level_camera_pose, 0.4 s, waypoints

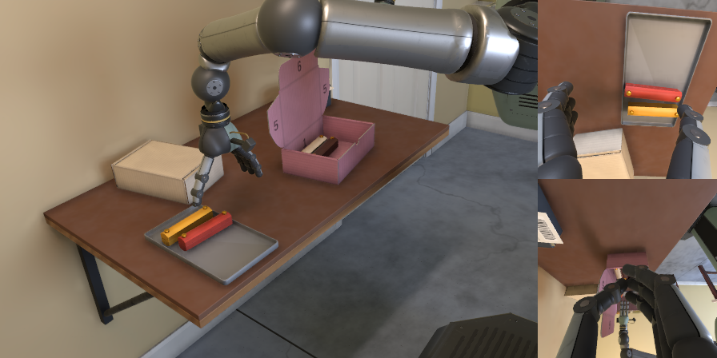R 265 482 1554, -30 82 -49, 86 1 -51, 0, tips 0 -8 145, 23 2 146, 0 6 148, -23 2 146. L -143 580 1013, 0 100 0, -68 0 -73, 126, tips 0 82 141, 23 -81 143, 0 -81 143, -23 -81 142. Base. Camera 695, -4 49 87, 100 8 0
R566621638470582451586501449000t500500500i500500500m500500500r500500500 L464645503500600500432500427126t500500500i500500500m500500500r500500500 B500500500

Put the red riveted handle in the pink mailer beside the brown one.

R566621639471582451586501449000t500502500m500497499r500499500 L451646495501600499430500429126t500501500i500499499m500500501r500499500
